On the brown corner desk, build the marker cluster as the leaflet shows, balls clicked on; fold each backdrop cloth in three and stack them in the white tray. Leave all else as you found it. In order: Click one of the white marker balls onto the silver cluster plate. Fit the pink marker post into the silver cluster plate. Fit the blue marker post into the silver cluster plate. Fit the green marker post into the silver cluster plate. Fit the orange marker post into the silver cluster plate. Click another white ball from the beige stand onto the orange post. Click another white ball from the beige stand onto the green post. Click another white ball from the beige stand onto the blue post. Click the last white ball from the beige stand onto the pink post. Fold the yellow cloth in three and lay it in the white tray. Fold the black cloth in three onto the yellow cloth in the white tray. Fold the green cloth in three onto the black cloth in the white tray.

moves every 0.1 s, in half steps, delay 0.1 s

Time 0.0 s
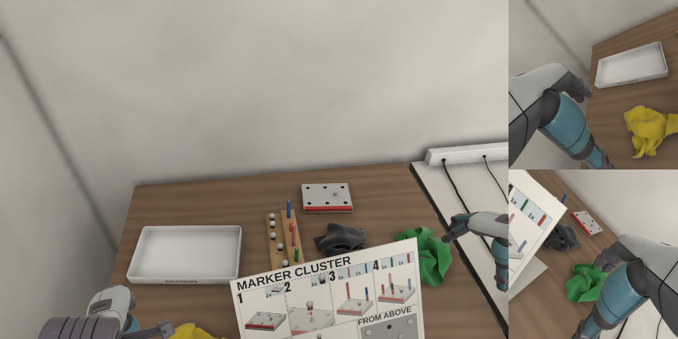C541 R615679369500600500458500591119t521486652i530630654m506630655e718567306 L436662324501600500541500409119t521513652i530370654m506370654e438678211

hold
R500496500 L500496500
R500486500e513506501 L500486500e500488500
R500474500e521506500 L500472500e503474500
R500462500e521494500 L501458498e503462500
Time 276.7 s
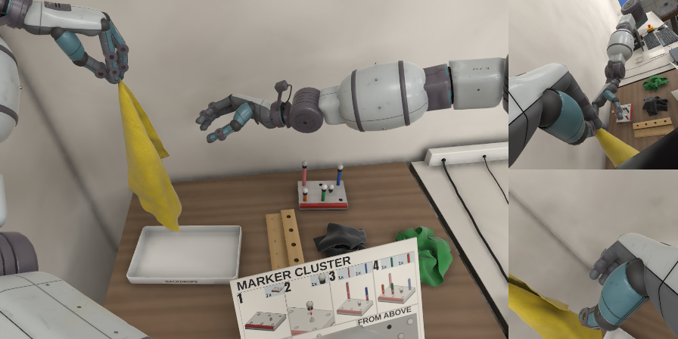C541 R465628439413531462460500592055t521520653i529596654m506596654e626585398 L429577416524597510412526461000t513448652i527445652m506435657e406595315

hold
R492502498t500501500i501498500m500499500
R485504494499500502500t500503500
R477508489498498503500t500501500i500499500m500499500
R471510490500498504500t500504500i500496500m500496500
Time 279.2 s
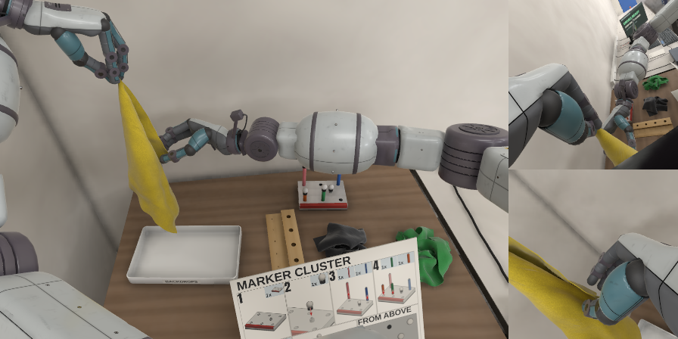C541 R437635427412522458457500590029t521534653i530582654m506583655e605622392 L429577416524597510412526461000t513448652i527445652m506435657e406595315

hold
hold
hold
hold
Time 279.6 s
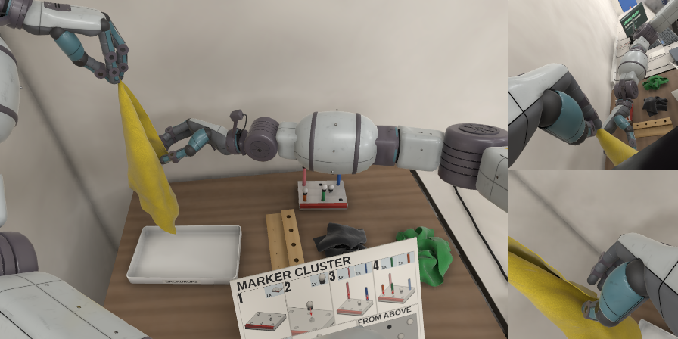C541 R437635427412522458457500590030t521532653i530583654m506584655e605622392 L429577416524597510412526461000t513448652i527445652m506435657e406595315

hold
hold
hold
hold
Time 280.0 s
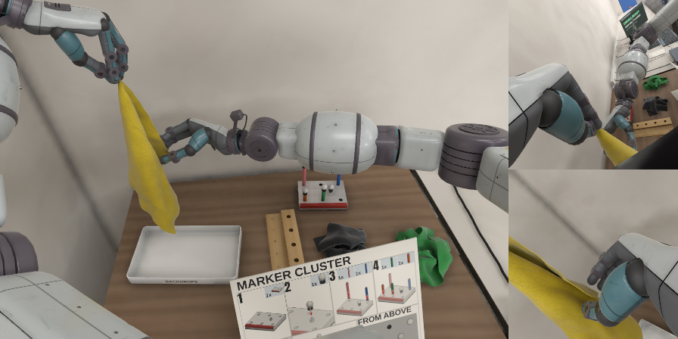C541 R437635427412522458457500590030t521532653i530583654m506584655e605622392 L429577416524597510412526461000t513448652i527445652m506435657e406595315

hold
hold
hold
hold
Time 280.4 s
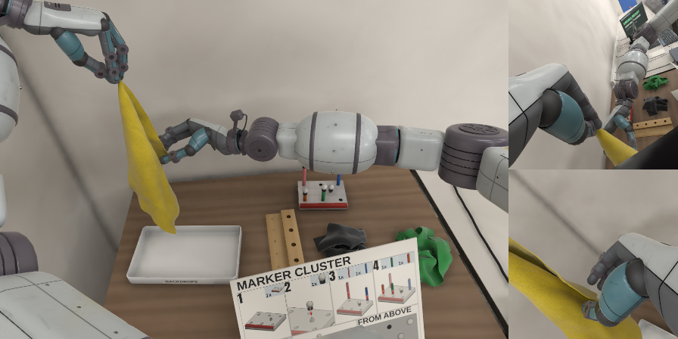C541 R437635427412522458457500590030t521532653i530583654m506584655e605622392 L429577416524597510412526461000t513448652i527445652m506435657e406595315

hold
hold
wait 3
Rt500502500i500498500m500496499
Rt500504500i500496500m500494499
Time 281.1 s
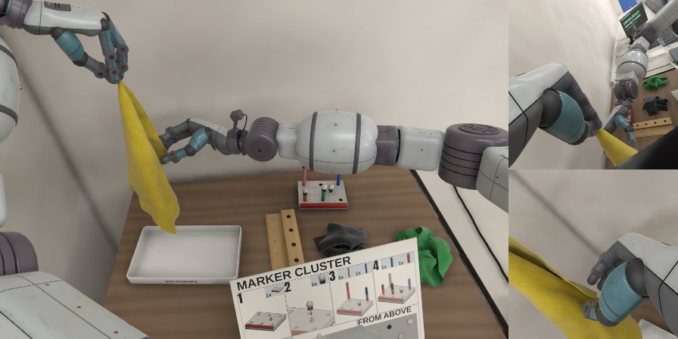C541 R437635427412522458457500590030t521532653i530583654m506584655e605622392 L429577416524597510412526461000t513448652i527445652m506435657e406595315

Rm500494500
Rt500503500i500496500m500495500
Rt500503500i500496500m500495500
Rm500495500
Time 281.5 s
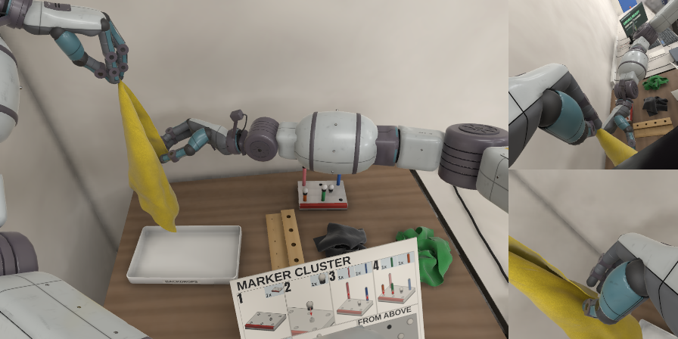C541 R437635427412522458457500590020t521536653i530578654m506576655e605622392 L429577416524597510412526461000t513448652i527445652m506435657e406595315

Rt500503500i500496500m500495500
Rt500503500i500496500m500495500
Rt500503500i500496500m500495500
Rt500503500i500496500m500495500
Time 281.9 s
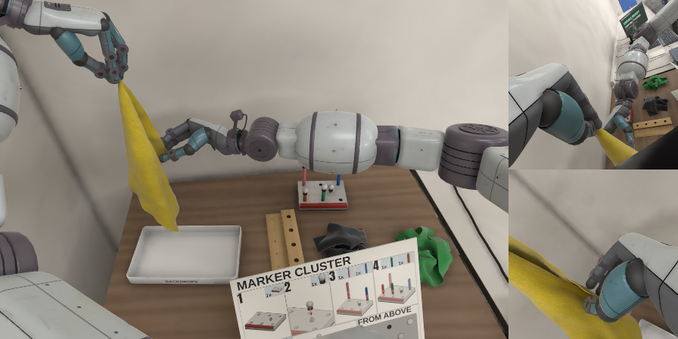C541 R437635427412522458457500590011t522540653i530573654m506570655e605622392 L429577416524597510412526461000t513448652i527445652m506435657e406595315

Rt500503500i500496500m500495500
Rt500503500i500496500m500495499
Rt500503500i500495500m500495499
Rt500504500i500495500m500496500
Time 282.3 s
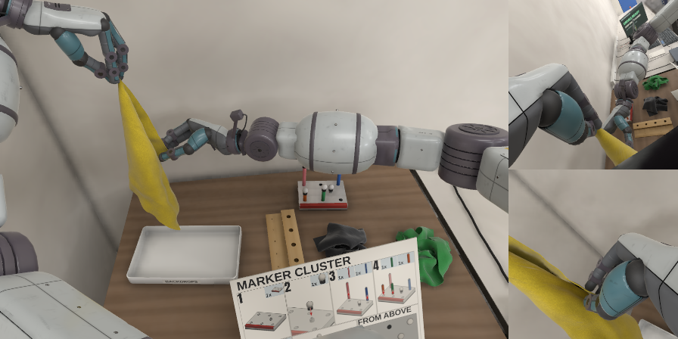C541 R437635427412522458457500590002t522543653i530568655m506563654e605622392 L429577416524597510412526461000t513448652i527445652m506435657e406595315

Ri500495500
Rt499504500i500495499
Rt499505500i500495499
hold
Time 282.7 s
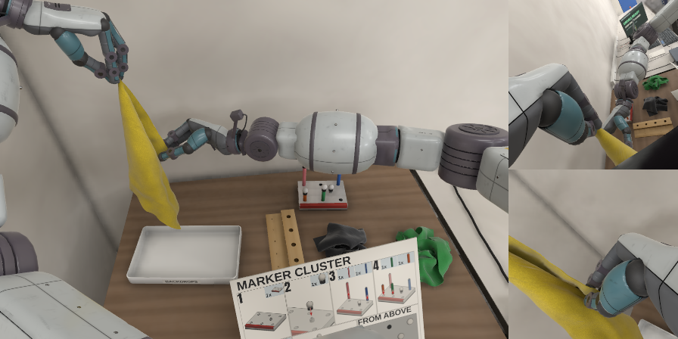C541 R437635427412522458457500590000t522545653i530564655m506561655e605622392 L429577416524597510412526461000t513448652i527445652m506435657e406595315

Rt500504499m500498499
Rt501514495i499490496m500495497
Rt503523492i499484494m501493496
Rt503526490i499482493m501492496
hold
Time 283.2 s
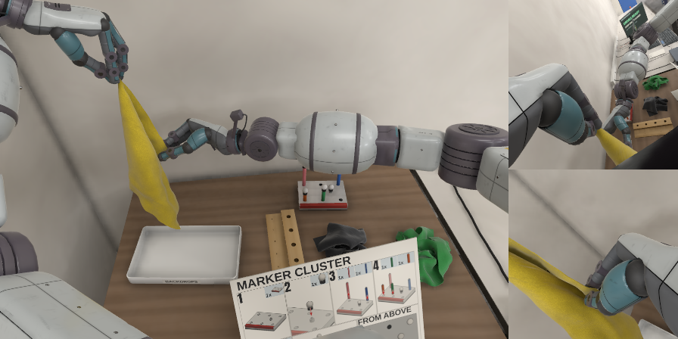C541 R437635427412522458457500590000t521547653i531563655m506560654e605622392 L429577416524597510412526461000t513448652i527445652m506435657e406595315

hold
Ri494486494
Ri494487494
hold
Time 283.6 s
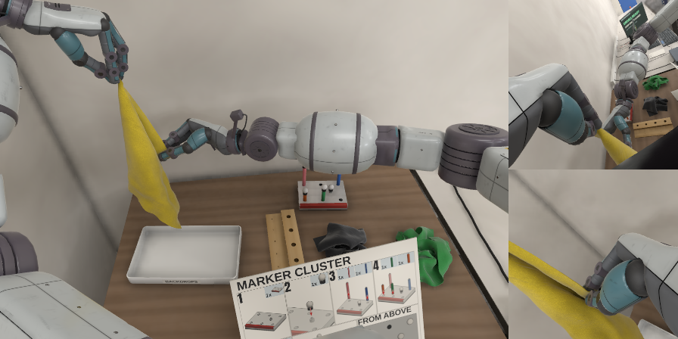C541 R437635427412522458457500590000t519548653i531561654m506559654e605622392 L429577416524597510412526461000t513448652i527445652m506435657e406595315

Ri499484493
hold
Ri499484493
R504500498501500498500 L498502499502502501500
